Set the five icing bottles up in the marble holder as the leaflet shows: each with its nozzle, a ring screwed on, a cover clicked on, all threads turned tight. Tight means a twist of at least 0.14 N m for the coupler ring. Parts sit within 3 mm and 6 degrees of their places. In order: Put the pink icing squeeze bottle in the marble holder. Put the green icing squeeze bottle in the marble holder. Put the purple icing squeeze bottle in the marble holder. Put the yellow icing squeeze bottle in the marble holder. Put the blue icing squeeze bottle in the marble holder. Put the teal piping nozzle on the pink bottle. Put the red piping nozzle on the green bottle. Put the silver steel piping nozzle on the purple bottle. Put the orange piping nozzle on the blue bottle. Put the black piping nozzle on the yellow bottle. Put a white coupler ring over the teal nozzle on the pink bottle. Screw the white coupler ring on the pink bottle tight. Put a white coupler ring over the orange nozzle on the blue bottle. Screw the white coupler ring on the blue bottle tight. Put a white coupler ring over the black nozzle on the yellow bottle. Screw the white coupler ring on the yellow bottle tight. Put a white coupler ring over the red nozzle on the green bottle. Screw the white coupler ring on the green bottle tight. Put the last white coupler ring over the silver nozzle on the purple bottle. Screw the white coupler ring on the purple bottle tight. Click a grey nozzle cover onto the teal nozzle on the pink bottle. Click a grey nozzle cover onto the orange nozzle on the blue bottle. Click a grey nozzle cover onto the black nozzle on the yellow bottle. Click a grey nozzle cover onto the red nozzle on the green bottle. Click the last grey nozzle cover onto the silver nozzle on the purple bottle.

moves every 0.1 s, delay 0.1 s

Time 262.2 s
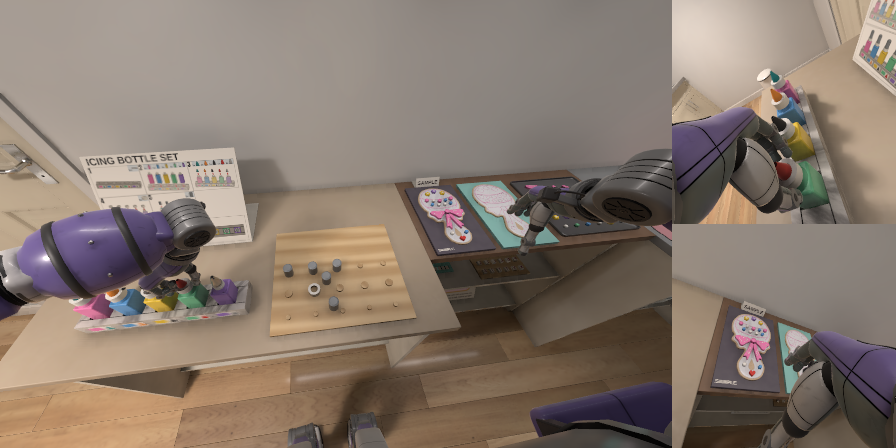C548 R599591330500600500535500594096t515488623i521606624m504606625r487607622e626534240 L410621313500600501594500535040t515481625i524426625m506426626r490459566e390554266

hold
L500500500t500498500i500502500m500502500
Lt500494500i500505500m500505500
Lm500505500
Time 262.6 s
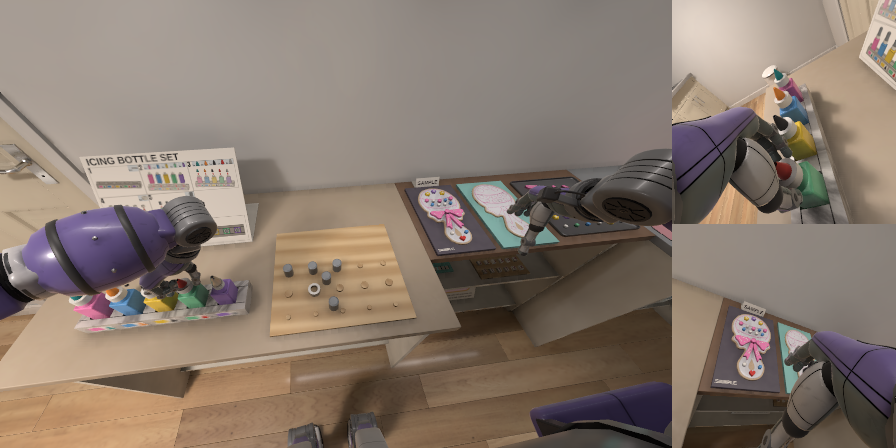C548 R599591330500600500535500594096t515488623i521606624m504606625r487607622e626534240 L410621314500600500593500537039t515480625i524427625m506426626r490459566e390554267

Lt500495500i500505500m500506500
Lt500501500i500505500m500506500
Li500505500m500506500
Lt500496499i499501499m500501499
